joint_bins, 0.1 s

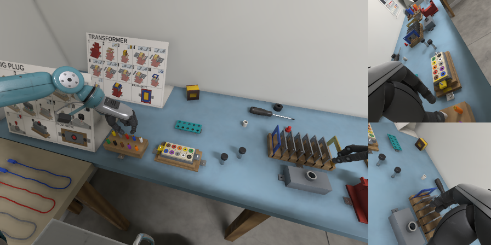R joints 60 93 -64 129 79 -46 10, 384 -335 194, 0 -1 -100, 87 50 0, 96, tips 15 -12 123, 21 106 124, 4 106 125. L joints 78 74 -89 105 112 -51 -53, 417 301 134, 0 0 -100, -32 95 0, 9, tips 15 -30 124, 16 -63 126, 6 -44 74. Torso joints 383. Base. Head 15 48. Camera 120 21 577, 65 17 -74, 26 -97 0

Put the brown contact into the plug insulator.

128 128 128 128 128 128 128 255 128 128 128 128 128 128 128 128 128 127 137 127 136 112 138 157 23 128 128 128 128 128 128 128 128 128 128 128 128 128 128 128
